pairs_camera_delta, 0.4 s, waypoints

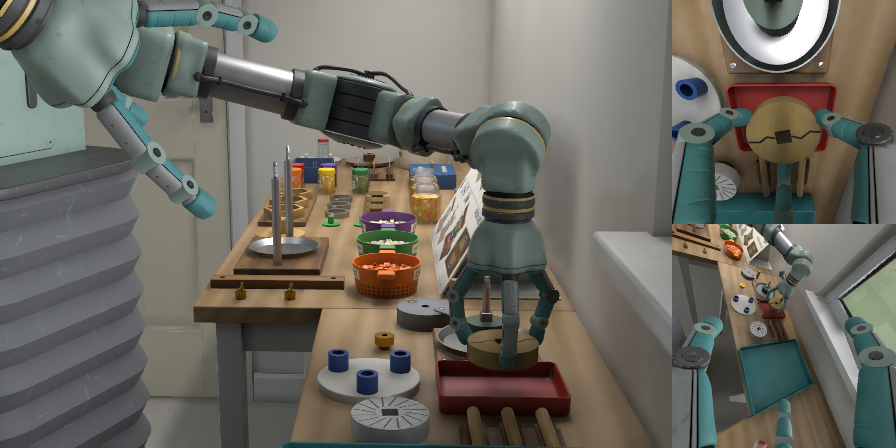R -108 -84 717, 62 36 70, 73 7 -68, 142, tips 0 -82 147, 71 41 147, -71 41 147. L 199 139 1115, 1 97 23, 90 -10 43, 77, tips 0 46 146, 41 -24 146, -40 -23 146. Base. Camera 1277, -1 -97 -22

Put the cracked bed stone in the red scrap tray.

R: position x=+0 y=+0 z=+1 | L: position x=+0 y=+4 z=+0 rotation rx=-0.1 ry=+0.6 rz=+0.0 grip=-15 thumb thumb_x=+0 thumb_y=-23 thumb_z=-6 index index_x=-29 index_y=+17 index_z=-9 middle middle_x=+29 middle_y=+17 middle_z=-9 | base forward=+0 left=+0 turn_left=+0.0
